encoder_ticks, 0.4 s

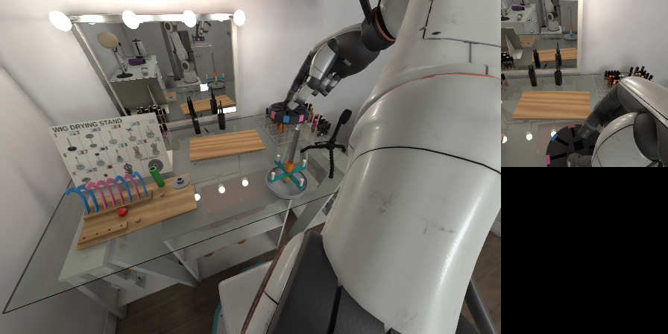R joints 52 -23 92 5 106 -45, 399 -130 449, 17 48 -86, 91 -40 -4, 12, tips 23 43 176, 23 89 179, 9 64 89, -14 61 80, -31 60 72. Torso joints 317. Base. Camera 17 128 632, 68 -25 -69, -34 -94 0
2643,1791,3100,2107,3254,1536,12,23,43,176,23,89,179,9,64,89,-14,61,80,-31,60,72,317,0,0,2048

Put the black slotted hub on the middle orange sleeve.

2746,1899,3051,2160,3230,1431,0,28,73,165,27,58,167,9,64,89,-14,62,79,-30,59,73,317,0,0,2048
